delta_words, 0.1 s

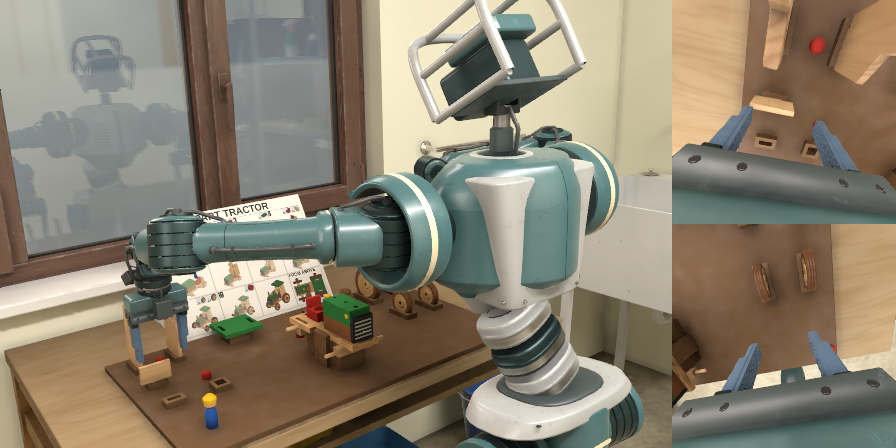R 199 476 1480, -1 100 0, 81 0 59, 62. L -365 552 1217, 0 100 0, 82 -1 58, 79. Base. Camera 640, -1 25 97, 100 4 0

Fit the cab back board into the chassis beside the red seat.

R right 0 tipaway 0 L left 15 down 3 near 6 tipaway 0 B500500500
